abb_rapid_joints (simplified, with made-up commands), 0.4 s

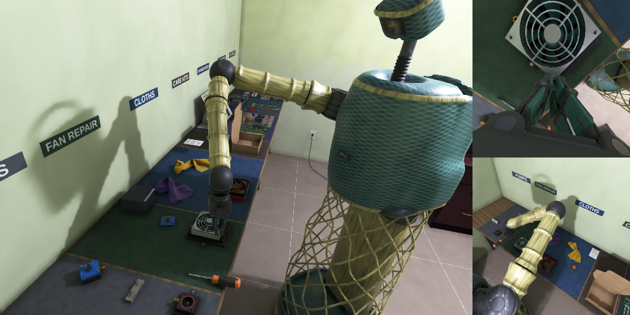R joints 105 29 48 111 -89 -53 -3, 660 -87 99, 1 0 -100, -98 19 -1, 8. Torso joints 820. Base. Camera 941 659 858, -36 -80 -48, -92 38 6
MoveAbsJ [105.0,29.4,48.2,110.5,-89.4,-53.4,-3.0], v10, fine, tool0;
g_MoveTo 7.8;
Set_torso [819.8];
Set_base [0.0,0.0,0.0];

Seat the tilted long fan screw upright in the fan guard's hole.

MoveAbsJ [104.9,29.3,48.1,110.4,-89.5,-53.3,-3.0], v10, fine, tool0;
g_MoveTo 5.5;
